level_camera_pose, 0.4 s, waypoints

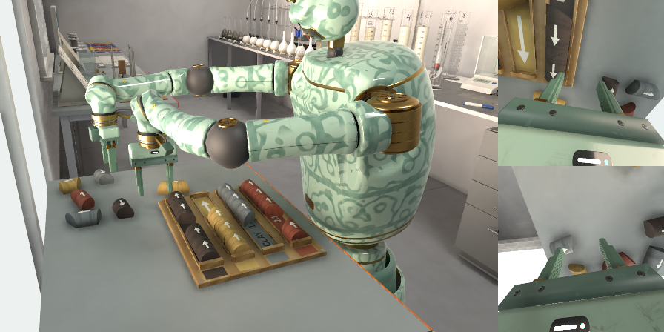R -396 451 1077, 0 100 -1, 52 -1 -86, 66. L -229 451 917, 0 100 -2, -93 -1 -38, 62. Base. Camera 526, 1 39 92, 100 -2 0
R401613519500600499552499414066 L443613479500600498407499462062 B500500500

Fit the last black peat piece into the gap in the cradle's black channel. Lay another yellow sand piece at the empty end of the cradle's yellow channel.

B529456535
